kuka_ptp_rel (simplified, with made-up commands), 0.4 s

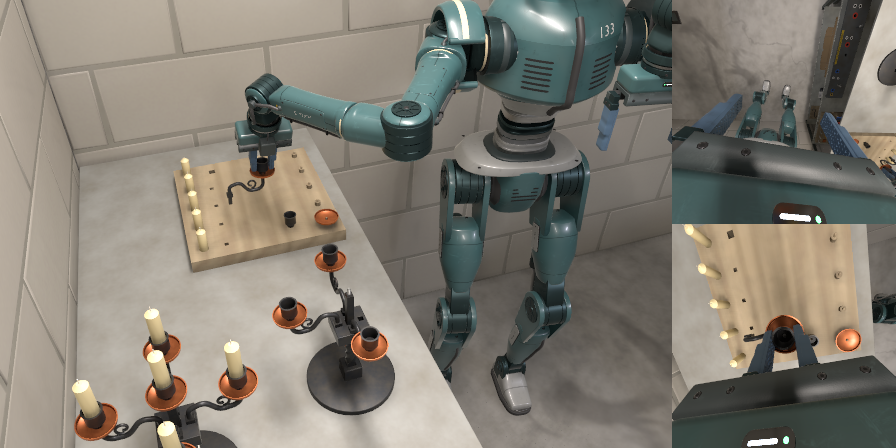R joints 86 22 94 110 85 72 38, 80 -624 1041, -30 -12 -95, -20 98 -5, 27. L joints 117 12 -89 85 -64 99 -105, 417 -4 1258, 0 0 -100, 0 -100 0, 110. Torso joints 493. Base. Camera 1214 -563 1780, -77 7 -63, 10 99 -2

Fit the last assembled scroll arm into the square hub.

R: PTP_REL {A1 3.48, A2 -14.36, A3 -8.31, A4 2.04, A5 -9.09, A6 7.95, A7 11.34}
R: GRIP(0.0)
L: PTP_REL {A1 0.01, A2 -0.01, A3 0.01, A4 -0.06, A5 0.01, A6 0.03, A7 -0.04}
